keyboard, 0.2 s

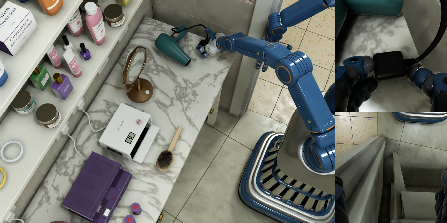R 392 1542 1003, 0 100 0, -43 0 -90, 115, tips 0 -72 116, 15 70 117, -15 70 117. L 123 1527 1050, -47 74 47, 62 -10 78, 37, tips 0 31 116, 16 -29 118, -15 -29 118. Camera 1577, -3 90 43, 100 3 0

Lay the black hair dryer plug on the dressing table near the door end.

L> f3 s5 q2 l1 x15
